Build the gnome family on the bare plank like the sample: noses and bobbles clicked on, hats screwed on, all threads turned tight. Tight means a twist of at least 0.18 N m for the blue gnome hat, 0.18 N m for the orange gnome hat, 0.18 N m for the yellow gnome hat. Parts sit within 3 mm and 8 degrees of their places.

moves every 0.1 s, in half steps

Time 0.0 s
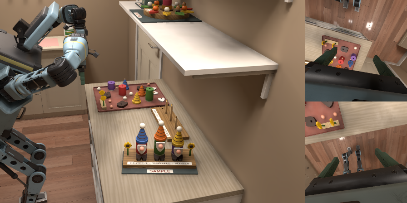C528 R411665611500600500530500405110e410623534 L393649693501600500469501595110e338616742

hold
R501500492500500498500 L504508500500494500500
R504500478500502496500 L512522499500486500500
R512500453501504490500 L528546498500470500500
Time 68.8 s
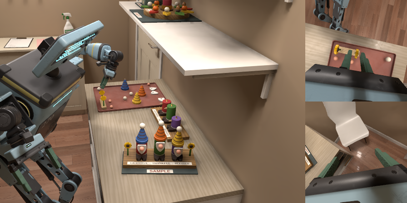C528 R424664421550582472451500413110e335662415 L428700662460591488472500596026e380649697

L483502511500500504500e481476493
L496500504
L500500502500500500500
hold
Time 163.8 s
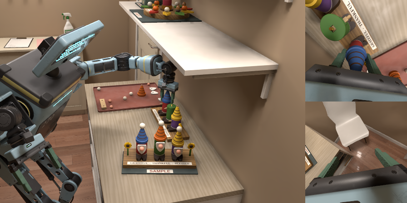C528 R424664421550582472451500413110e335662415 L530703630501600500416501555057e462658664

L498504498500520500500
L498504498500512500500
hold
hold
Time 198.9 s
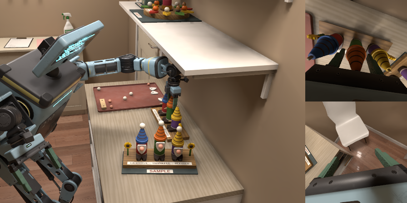C528 R424664421550582472451500413110e335662415 L536698609501600499533499405066e470654649

L500500500500526500488
L500500500500554500500
L500502500500578500500
L500502500500596500500
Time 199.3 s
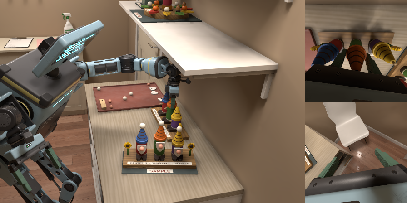C528 R424664421550582472451500413110e335662415 L536698609501600499497499400057e470654649

L500502500500606500500
L500502500500608500495
L500502500500606500500
L500502500502608500500e502494498
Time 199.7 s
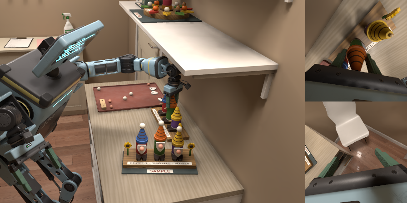C528 R424664421550582472451500413110e335662415 L536698609501600499426500433057e470655649

L500502500502608500500
L500502500500606500500
L500502500500608500500
L500502500500604500500
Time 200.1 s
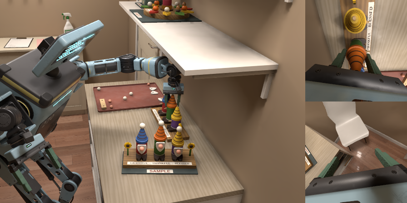C528 R424664421550582472451500413110e335662415 L536698609501600500400501509057e470654648

L500502500500586500500
L500502500500564500500
L500502500500536500500
L500502500500512500500
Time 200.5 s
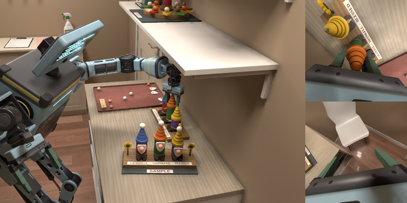C528 R424664421550582472451500413110e335662415 L536698609501600500416501555057e470654648

hold
hold
L500502500500508500490
L500502500500518500500
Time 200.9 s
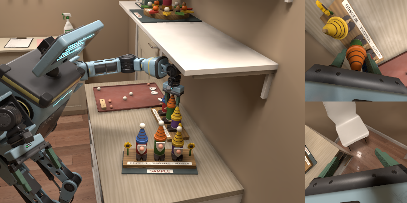C528 R424664421550582472451500413110e335662415 L536698609501600500418501558057e470654648

L500502500500520500500
L500502500500518500500
L500502500500512500500
hold
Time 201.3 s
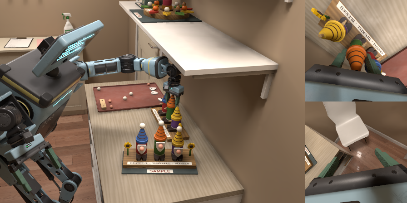C528 R424664421550582472451500413110e335662415 L536698609501600500426501568057e470654648

hold
L500502500500504500500
L500504500500506500500
L500504500500508500500
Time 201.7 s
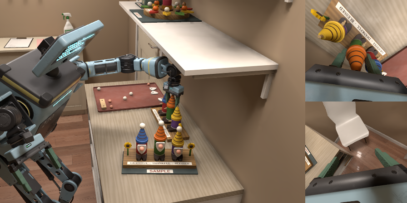C528 R424664421550582472451500413110e335662415 L536698609501600500428501569057e470654648

L500504500500508500500
L500504500500506500500
hold
hold
